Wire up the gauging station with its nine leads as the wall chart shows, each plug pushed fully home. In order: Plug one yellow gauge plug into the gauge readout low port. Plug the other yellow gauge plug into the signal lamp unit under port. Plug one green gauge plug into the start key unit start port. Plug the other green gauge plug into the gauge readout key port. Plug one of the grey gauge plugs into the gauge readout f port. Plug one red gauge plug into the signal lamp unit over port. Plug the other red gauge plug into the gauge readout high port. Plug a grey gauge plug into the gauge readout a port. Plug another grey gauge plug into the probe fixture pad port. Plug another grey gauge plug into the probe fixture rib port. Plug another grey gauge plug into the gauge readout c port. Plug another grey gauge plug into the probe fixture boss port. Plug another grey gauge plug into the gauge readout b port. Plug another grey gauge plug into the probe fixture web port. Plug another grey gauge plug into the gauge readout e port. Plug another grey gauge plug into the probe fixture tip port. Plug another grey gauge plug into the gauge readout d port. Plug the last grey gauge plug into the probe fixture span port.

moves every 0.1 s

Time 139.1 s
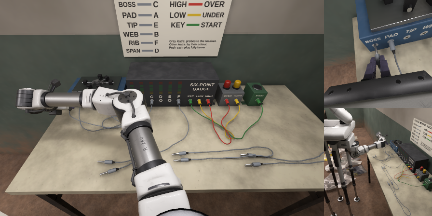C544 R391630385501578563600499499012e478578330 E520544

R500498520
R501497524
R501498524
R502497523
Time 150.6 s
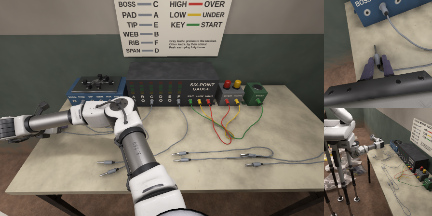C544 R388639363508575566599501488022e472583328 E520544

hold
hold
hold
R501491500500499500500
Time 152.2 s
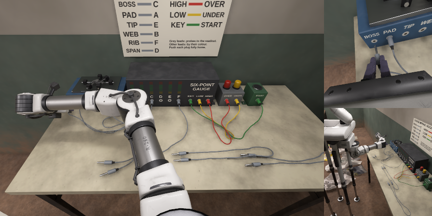C544 R391630381499575566600501501012e480578331 E520544

R499498503
R499497505501501500500
R499498504
hold
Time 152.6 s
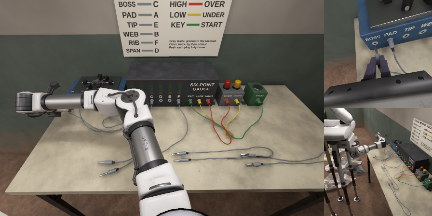C544 R391629382499575566600501500012e480578331 E520544

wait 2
R500500501
R500501502
R500501504
R500501505
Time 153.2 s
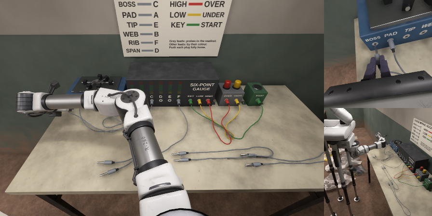C544 R391630383499575566600501500012e479578331 E520544

R500500506
R500500506
hold
hold
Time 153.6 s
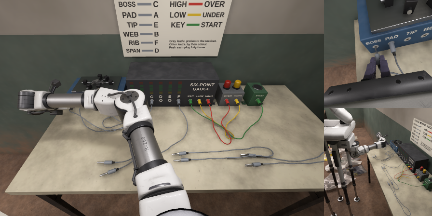C544 R391630385499575566600501500012e479578331 E520544

hold
R500500505
R500500511
R500500514
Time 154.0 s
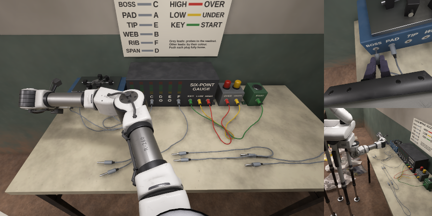C544 R391630388499575566600501500012e479578330 E520544

R500500515
R500501515
R500502518
R500502516
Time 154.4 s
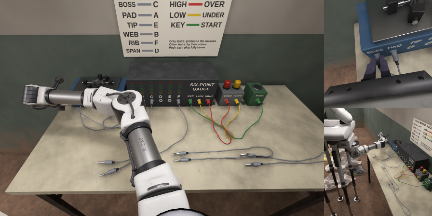C544 R390630392500576565600500500012e477579330 E520544

hold
R500501507
R501501503
R501501502
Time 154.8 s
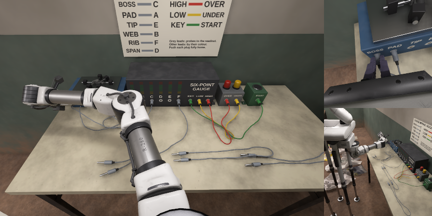C544 R391630392499576565600500500012e477579330 E520544

hold
hold
R500500500500500500500
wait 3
R500500500500500500510
hold
hold
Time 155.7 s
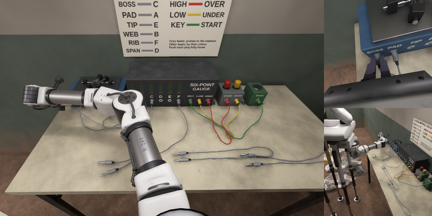C544 R391630391499575566600501501012e478579330 E520544

hold
hold
R502493492500498500500
R505483481500495500500
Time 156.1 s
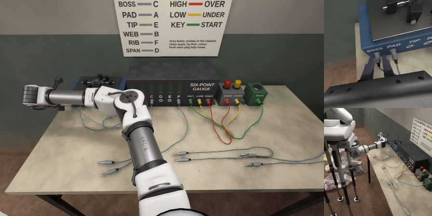C544 R391628389498575566600501503022e479578330 E520544

R512480472501490500500
R520485468500485499500
R527492467500481499500
R531496467499480499500
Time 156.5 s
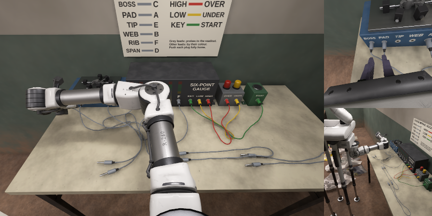C544 R400622376483574565597501525022e496573334 E520544

R533499468499480499500
R533501469499480499500
R534502469500480499500
R534502469499480500500
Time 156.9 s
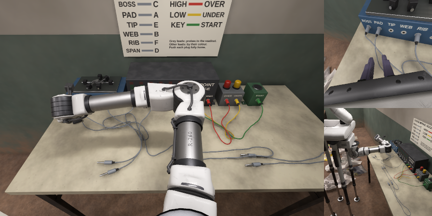C544 R413621363466574558586500551022e520573334 E520544

R534501469499480500500
R534501469499480499500
R534501468499480499500
R534501468499480500500e554496475
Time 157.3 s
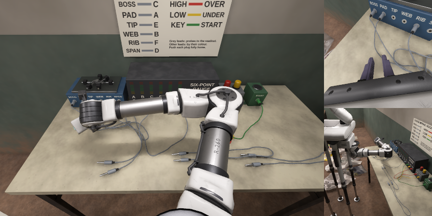C544 R427621351451575545568500573022e543573328 E520544

R534501469499480500500e551497472
R534501469499480499500e551497469
R534501469499479500500e547496465
R534501469499479500500
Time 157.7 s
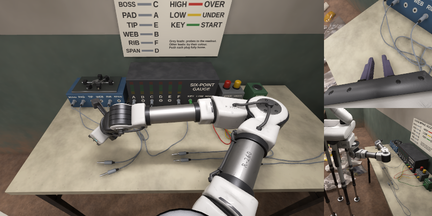C544 R442621338440574530545500589022e563572316 E520544

R535501470499480500500
R534501470499480499500
R533503470499480500500
R532505470500480500500
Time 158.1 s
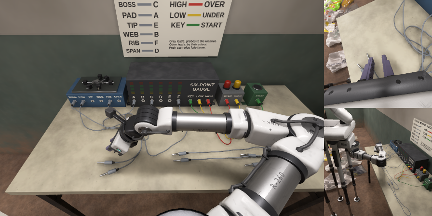C544 R456621326434574512518500598022e579571300 E520544

R523509475500483500500
R511513480499488500500
R502511489499493500500
R500506496
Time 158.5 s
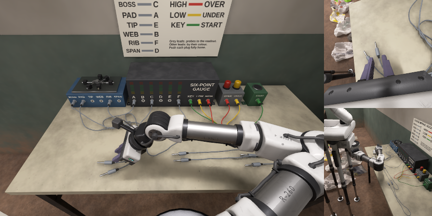C544 R460625319433574503504500600022e585576292 E520544

R500501499
hold
R499500500
R489507501500498500500
R476515501500496501500
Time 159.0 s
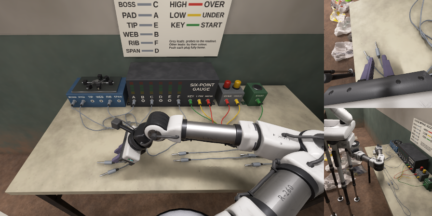C544 R459626319433574502503500600022e584577294 E520544

R474521500500496501500
R483523500
R493519500500499500500
R498513500
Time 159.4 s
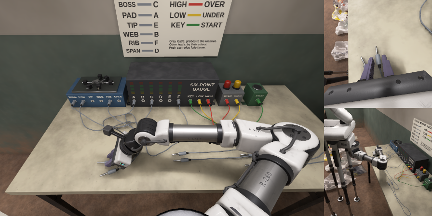C544 R451635319433574499498500600022e578581302 E520544

R500506500
R500502500
hold
hold
R500500500500500500478
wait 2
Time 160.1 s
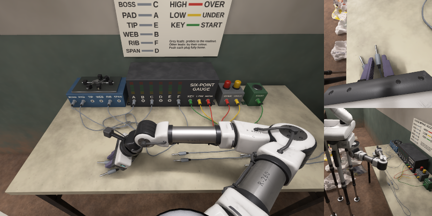C544 R450637319433574499498500600022e577582302 E520544

hold
hold
hold
R500499500
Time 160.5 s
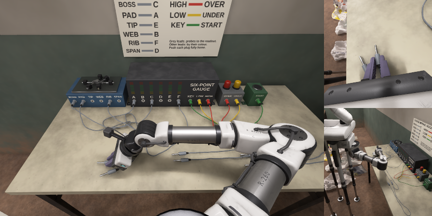C544 R450637319433574499498500600012e577582302 E520544

R500492502500503500500
R500482505500508500500
R501475510501513500500
R504474515501516500500
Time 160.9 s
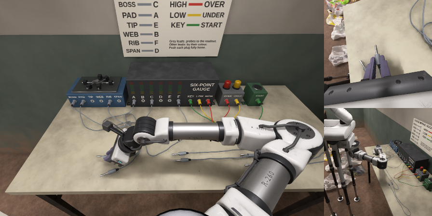C544 R451629322433574508511500599012e578578302 E520544

R507478521500518500500
R509483525500519500500
R511489527500519500500
R513493527500519500500
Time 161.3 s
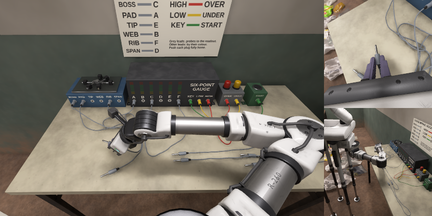C544 R455623332438574525537501593012e579574300 E520544

R514497526500519500500
R514499526501519500500
R513500526501519500500
R513500526501518500500
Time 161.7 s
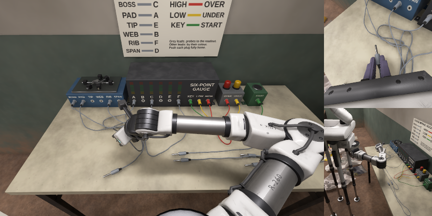C544 R461623343447574541561500579012e580575300 E520544

R514499526500518500500
R514500527500519500500
R514500527500519500500e493499508
R514500526501519500500
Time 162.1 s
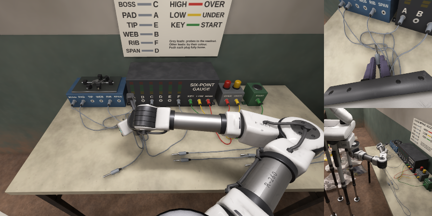C544 R466622354459575553580501560012e578576302 E520544

R514500527501519500500
R514500527500519500500
R513501528500519500500
R513501527500519500500
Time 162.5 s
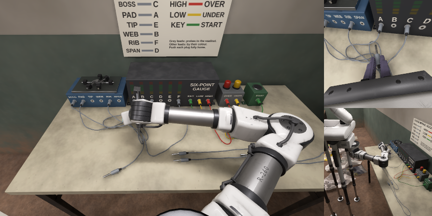C544 R472623365475575562593501536012e574577306 E520544

R512502527501519500500
R512504528501518500500e486499514
R510506527500518500500
R508507526500517500500
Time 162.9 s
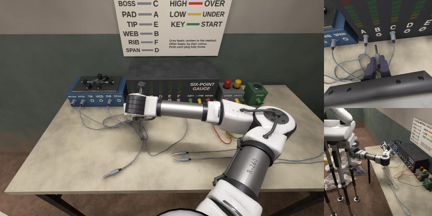C544 R477624376492575566599501511012e568577312 E520544

R505509522500513500500
R503511517500507499500
R502508510
R500503504
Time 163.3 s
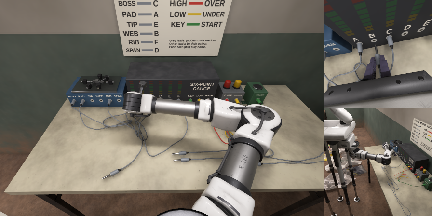C544 R478628382499575566600500502012e564579316 E520544

hold
hold
R499499505499501500500
R498498510
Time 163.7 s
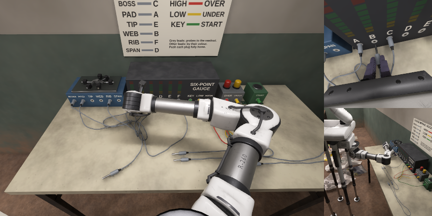C544 R477628384499576565600500501012e563579316 E520544

R499498512
R500499511
R500499511
R500500513
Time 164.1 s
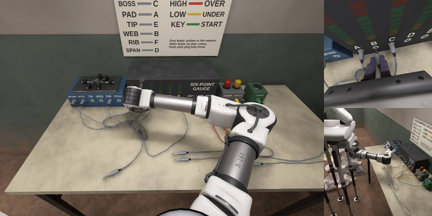C544 R477628388500576565600500501012e561579318 E520544

R500500514
R500500515
R500501515
R501501518
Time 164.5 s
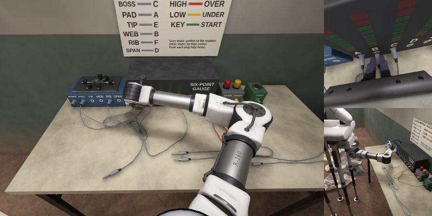C544 R477628392499577564600500501012e559579319 E520544

R501501515
R501501509
R500501510
R500501511
R501500507
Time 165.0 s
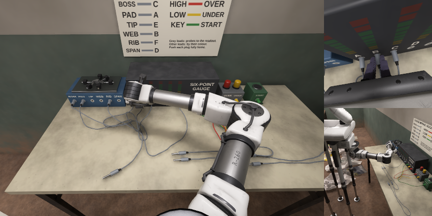C544 R477628394499577564600500501012e559579320 E520544

R501500503
hold
R500500503
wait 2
R500500500500500500500
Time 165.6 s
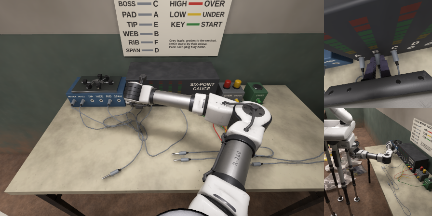C544 R477628393499577564600500501012e559579319 E520544

hold
hold
hold
R500501500500500500510
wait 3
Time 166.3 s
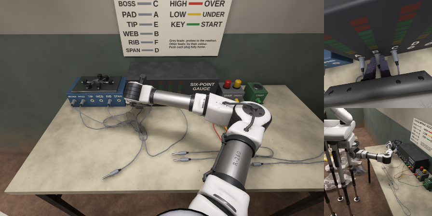C544 R477628393499577564600500501019e559579319 E520544

hold
hold
R500496497501499500500
R500488489501497500500
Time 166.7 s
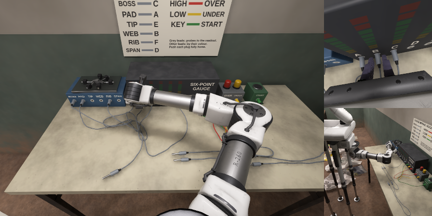C544 R477627392499576565600500502022e560579319 E520544

R499483482501494500500
R498485477500488500500
R498489475500483500500
R498493474500481500500
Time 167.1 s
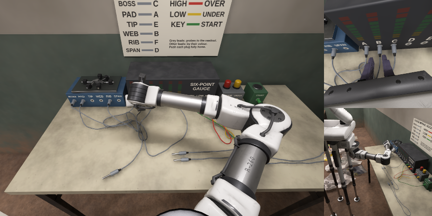C544 R476621383487576564598500520022e566576314 E520544

R497495474500480500500
R496497474500480500500
R496499473500480500500
R496500472499481500500
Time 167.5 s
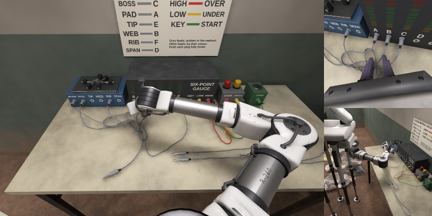C544 R475620372469575558588500547022e575576305 E520544

R497500473499481500500
R497501473500481500500
R497501473500480500500
R496501472499480500500
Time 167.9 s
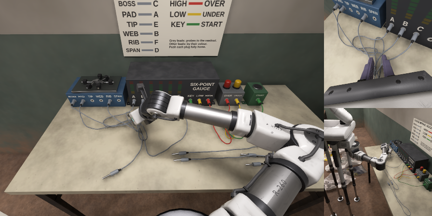C544 R474620360454575548572500570022e582577297 E520544

R496501473499481500500
R496501473500481500500
R497501473500480500500
R497501472499480500500
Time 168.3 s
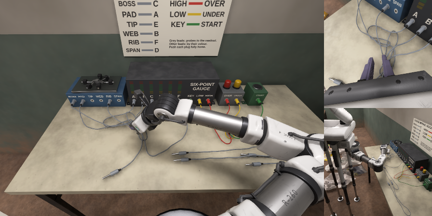C544 R472620349442575533550499587022e586577290 E520544

R497500472499481500500
R497500472500481500500
R497501473500480500500
R497501473500480500500
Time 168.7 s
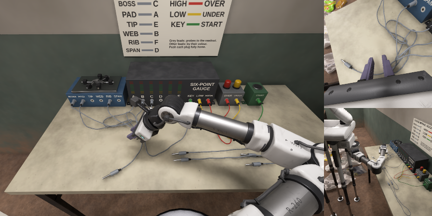C544 R471620338435574516524499597022e588580287 E520544

R497501473499480500500
R497501472499481500500
R497502472499481500500
R497503472500481500500
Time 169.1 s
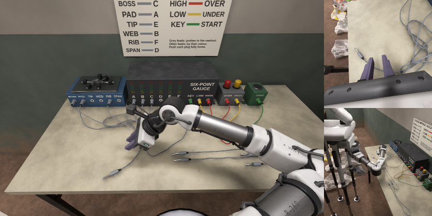C544 R470620326433574498496499600022e588585286 E520544

R496504473500480500500
R495505475499481500500
R494508478499483500500
R493511484500486500500
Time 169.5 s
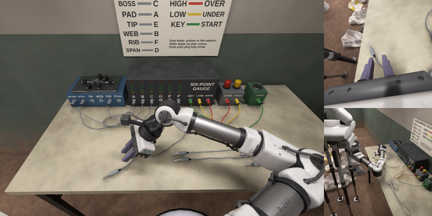C544 R468622317435574483473499596022e586589289 E520544

R494510491500491500500
R496506497
R499502499500499499500
hold
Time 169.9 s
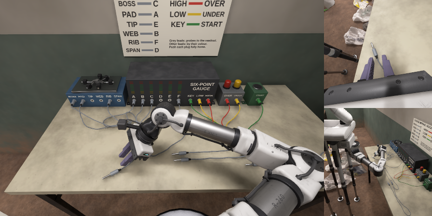C544 R466625314437575477465499594022e584591291 E520544

hold
R493504495499495500500
R487508490499491500500
R483512488499488500500
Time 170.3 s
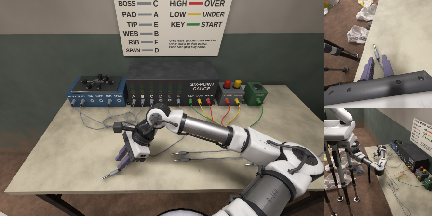C544 R463627312439574472458500591022e582592295 E520544

R484514489500488500500
R489517491500492500500
R494518495
R498514498500499500500
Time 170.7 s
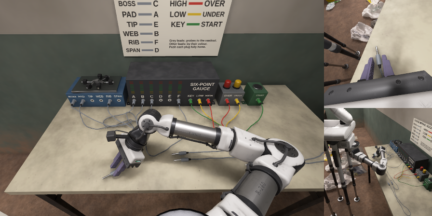C544 R459634309442574466449500586022e577595300 E520544

R499510500
hold
hold
hold
R500500500500500500478
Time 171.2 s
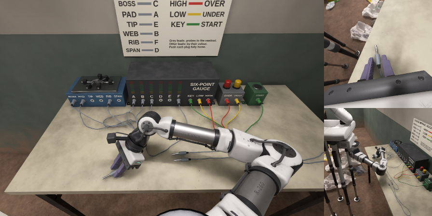C544 R458636309443574465449500586022e577597300 E520544

hold
hold
hold
hold
hold
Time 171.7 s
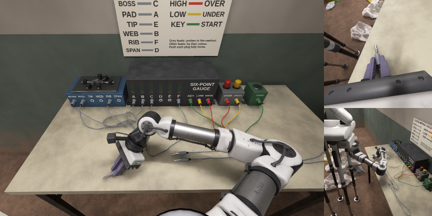C544 R458636309443574465449500586012e577597300 E520544

R500495501500503500500
R499485501500507501500
R498478504500512501500
R495476509500516500500
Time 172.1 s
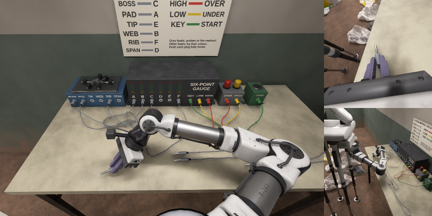C544 R458630310438574473460500592012e579594299 E520544

R492479515500519500500
R489483518500519500500
R488488521501520501500
R487492524501520501500
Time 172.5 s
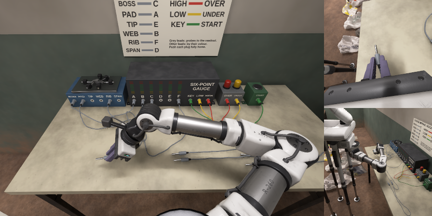C544 R454624317434574488483500599012e579586300 E520544

R487496525500520500500
R487498525500520500500
R487499525501520500500
R487499525501520501500
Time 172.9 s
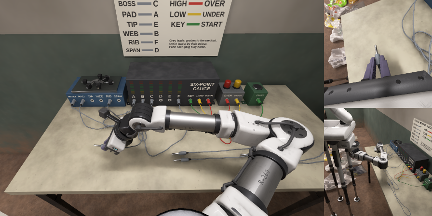C544 R448622328434574510515500599012e575580305 E520544

R487499525501520500500
R487500525500520500500
R487500525500520500500
R487500526501520501500
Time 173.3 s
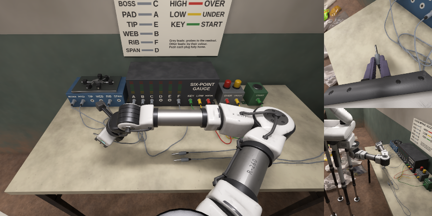C544 R442623339439575528542501591012e568577312 E520544

R487499525501520501500
R488499525500520500500
R488499525500520500500
R487499525501520500500
